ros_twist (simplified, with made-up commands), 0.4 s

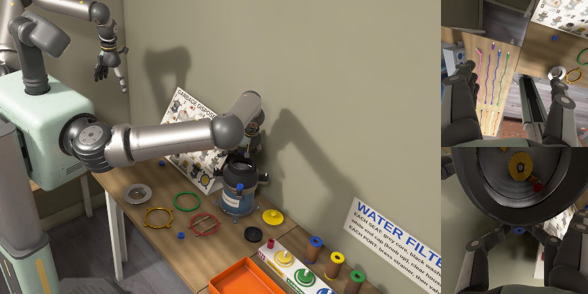R 655 -332 203, 24 21 -95, -62 78 2, 19, tips 0 -16 144, 23 100 132, 0 21 148, -23 103 129. L 476 236 349, 0 0 -100, 0 -100 0, 126, tips 0 76 145, 23 -74 147, 0 -74 147, -23 -74 147. Base. Camera -436 -1033 1201, 64 48 -60, 64 -76 7

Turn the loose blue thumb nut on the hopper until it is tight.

right_twist: {linear: {x: 0.043, y: 0.023, z: -0.001}, angular: {x: 0.00, y: 0.01, z: -0.08}}
right_gripper: {position: 0.014}
right_thumb: {thumb_x: 0.000, thumb_y: -0.003, thumb_z: 0.001}
right_index: {index_x: 0.000, index_y: 0.000, index_z: 0.000}
right_middle: {middle_x: 0.000, middle_y: -0.009, middle_z: -0.002}
right_ring: {ring_x: 0.000, ring_y: 0.000, ring_z: 0.000}
left_twist: {linear: {x: 0.002, y: 0.001, z: -0.001}, angular: {x: 0.00, y: 0.00, z: 0.00}}
left_gripper: {position: 0.126}
left_thumb: {thumb_x: 0.000, thumb_y: 0.000, thumb_z: 0.000}
left_index: {index_x: 0.000, index_y: 0.000, index_z: 0.000}
left_middle: {middle_x: 0.000, middle_y: 0.000, middle_z: 0.000}
left_ring: {ring_x: 0.000, ring_y: 0.000, ring_z: 0.000}
cmd_vel: {linear: {x: 0.000, y: 0.000}, angular: {z: 0.002}}
